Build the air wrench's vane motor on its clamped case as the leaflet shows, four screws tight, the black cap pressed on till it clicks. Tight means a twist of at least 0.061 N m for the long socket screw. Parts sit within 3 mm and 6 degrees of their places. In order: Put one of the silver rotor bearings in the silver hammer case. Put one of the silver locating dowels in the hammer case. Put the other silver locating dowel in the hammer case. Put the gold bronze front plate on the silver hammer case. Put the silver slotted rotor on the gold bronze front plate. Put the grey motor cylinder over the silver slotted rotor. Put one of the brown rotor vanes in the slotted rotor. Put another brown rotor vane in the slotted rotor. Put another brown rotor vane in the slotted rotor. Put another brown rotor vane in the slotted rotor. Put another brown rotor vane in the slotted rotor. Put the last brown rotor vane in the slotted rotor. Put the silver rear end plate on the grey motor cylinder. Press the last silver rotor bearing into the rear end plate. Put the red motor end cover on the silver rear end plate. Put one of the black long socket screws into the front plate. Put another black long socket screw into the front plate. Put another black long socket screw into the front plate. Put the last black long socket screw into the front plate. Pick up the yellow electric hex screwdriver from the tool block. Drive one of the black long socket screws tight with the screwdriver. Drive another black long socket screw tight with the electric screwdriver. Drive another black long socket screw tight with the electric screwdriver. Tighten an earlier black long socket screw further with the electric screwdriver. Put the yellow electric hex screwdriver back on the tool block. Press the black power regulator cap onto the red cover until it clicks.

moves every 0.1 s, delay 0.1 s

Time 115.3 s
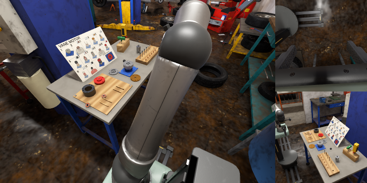C546 R551594396500600500548500588110e522532310 E438546

hold
B500497500
B500489500
B499478500
B499467500
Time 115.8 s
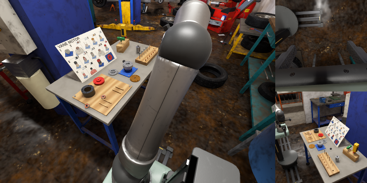C546 R551593396500600500548499588110e521532309 E438546

B499458500
B498451500
B499444500
B499439500
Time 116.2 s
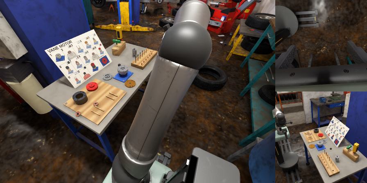C546 R551593396500600500548499588110e522532311 E438546

B498436500
B498435500
B498436501
B498439501
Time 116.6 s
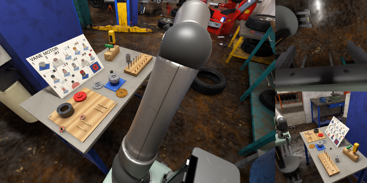C546 R551594396500600500548500588110e520532307 E438546

B498443500
B499449500
B499456500
B498465500
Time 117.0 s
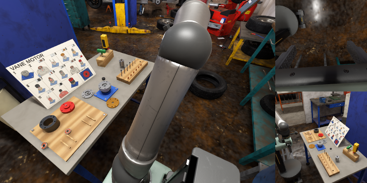C546 R551594396500600500548500588110e522532310 E438546

B499475500
B500485500
hold
hold
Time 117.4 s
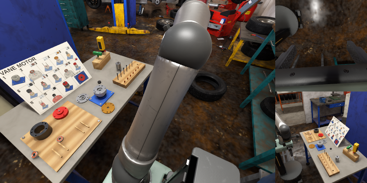C546 R551594396500600500548500588110e522532310 E438546

hold
hold
hold
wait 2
R497500501
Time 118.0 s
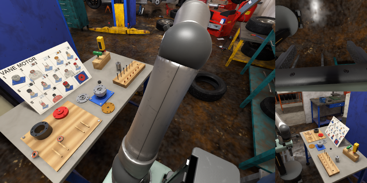C546 R551594396500600500548500588110e522532310 E438546

R492499503
R485498505
R477498506499500499500
R470498507e485498506
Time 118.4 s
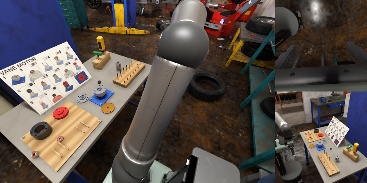C546 R545593398501600500548500588110e519531311 E438546

R464497508499500499500e482497506
R458495508499500499500e482497506
R454495507498500499500e480497505
R449495506e478497504
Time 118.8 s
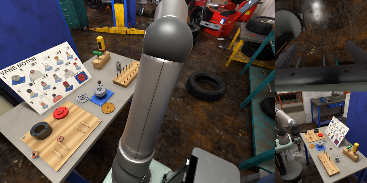C546 R529591401502600498548501588110e513530313 E438546

R446494503499500499500e477497501
R444493500499501499500e476497499
R443494498499501499500e476496498
R444493495500500499500e477496496
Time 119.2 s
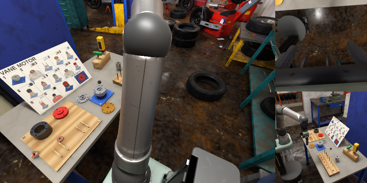C546 R505589402504600496549501587110e503529314 E438546

R445492491500500499500e478497494
R447493489e480497493
R450493488500501499500e482497493
R455493486e484497492
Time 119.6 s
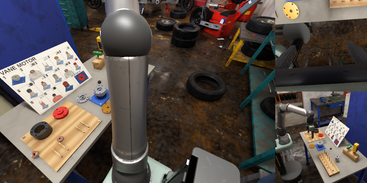C546 R481586398505600496549501587110e493528311 E438546

R459494485e486497491
R464494485e488498492
R470495486500500500500e490498493
R476496489e492499494
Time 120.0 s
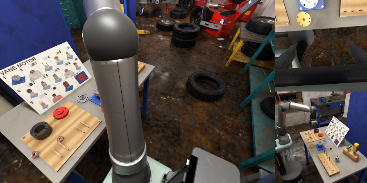C546 R462583391506600496550500587110e486526307 E438546

R482497491
R488498493
R493499496
R497499499
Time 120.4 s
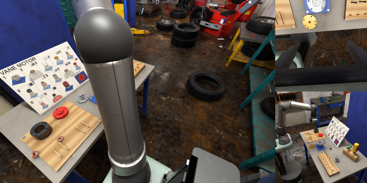C546 R456582388506600497550500587110e484526305 E438546

hold
hold
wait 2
R499500500
R498500499 B500501498
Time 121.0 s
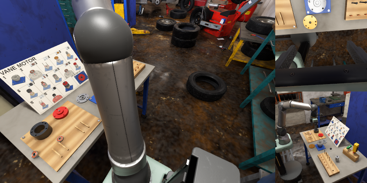C546 R456581388506600496550500587110e484526305 E438546

R497500499 B500501496
R496500498500499500500 B500500495
R496500498 B500499495
R495500498500499500500 B500499494
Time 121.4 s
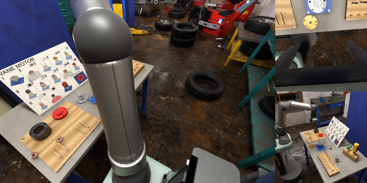C546 R454581387506600496549500587110e484526305 E438546

R494500497500498500500 B500500492
R492500497500498500500 B500500490
R491500496500498500500 B500500489
R491500496500497500500 B500500489
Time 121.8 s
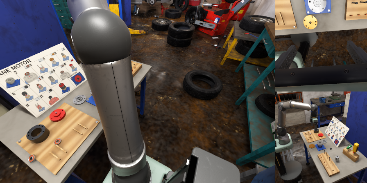C546 R451581386506600497546500589110e483526305 E438546

R490500495500497500500 B500500488
R489500494500497500500 B500500487
R488500494500497500500 B500500485
R488500494500497500500 B500500484
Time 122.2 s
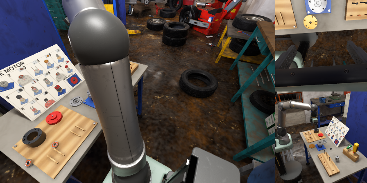C546 R446581384506600497542500591110e482526304 E438546

R487500493500497500500 B500499484
R487500493500497500500 B500499483
R486500492500496500500 B500500482
R485500491500496500500 B500500481
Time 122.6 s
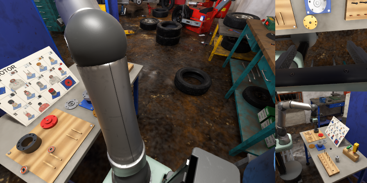C546 R440581380506600497537500593110e481525303 E438546

R485500490500496500500 B500500480
R485501491500496500500 B500499479
R484500490500496500500 B500499479
R484500489500496500500 B500500478
